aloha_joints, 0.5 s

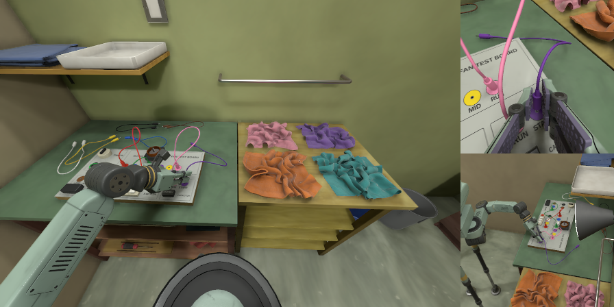R joints -103 77 77 135 80 64 13, 619 88 65, 52 -49 -70, -68 -73 0, 13. Torso joints 557. Base. Camera 237 -15 512, 72 -13 -69, -18 -98 0
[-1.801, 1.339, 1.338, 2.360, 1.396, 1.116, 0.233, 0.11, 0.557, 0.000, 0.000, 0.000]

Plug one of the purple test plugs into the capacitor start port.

[-1.720, 1.480, 1.305, 2.328, 1.363, 1.217, 0.146, 0.10, 0.557, 0.000, 0.000, 0.000]
